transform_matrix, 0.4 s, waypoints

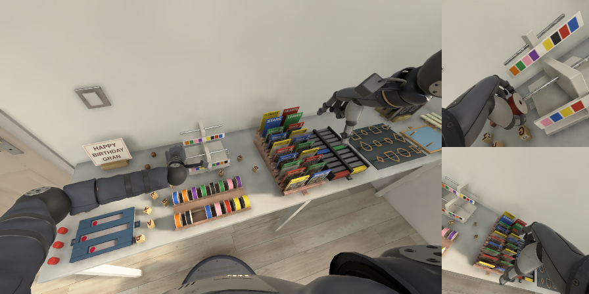R 411 -349 1207, 0 0 -100, 100 0 0, 72, tips 15 -12 123, 16 105 124, 6 43 74, -10 40 67, -21 39 59. L 586 113 889, 35 6 -93, -92 -14 -36, 31, tips 15 -14 125, 16 -75 125, 6 -45 63, -10 -42 56, -22 -41 51. Base. Camera 127 -11 1506, 63 -8 -77, -13 -99 0
right matrix: 0.000 1.000 -0.001 0.411 1.000 0.000 0.000 -0.349 0.000 -0.001 -1.000 1.207; gripper: 0.072; thumb: 0.015 -0.012 0.123; index: 0.016 0.105 0.124; middle: 0.006 0.043 0.074; ring: -0.010 0.040 0.067; little: -0.021 0.039 0.059
left matrix: 0.151 -0.923 0.355 0.586 -0.988 -0.139 0.060 0.113 -0.005 -0.360 -0.933 0.889; gripper: 0.031; thumb: 0.015 -0.014 0.125; index: 0.016 -0.075 0.125; middle: 0.006 -0.045 0.063; ring: -0.010 -0.042 0.056; little: -0.022 -0.041 0.051
base: 0.000 0.000 0.000

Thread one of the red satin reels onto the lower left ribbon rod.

right matrix: 0.000 1.000 0.000 0.410 1.000 0.000 0.000 -0.348 0.000 0.000 -1.000 1.208; index: 0.016 0.106 0.124; ring: -0.010 0.040 0.066
left matrix: 0.156 -0.920 0.360 0.590 -0.988 -0.137 0.076 0.108 -0.021 -0.368 -0.930 0.889; gripper: 0.015; thumb: 0.016 -0.033 0.122; index: 0.017 -0.058 0.122; ring: -0.010 -0.042 0.057; little: -0.021 -0.041 0.052
base: 0.000 0.000 0.001
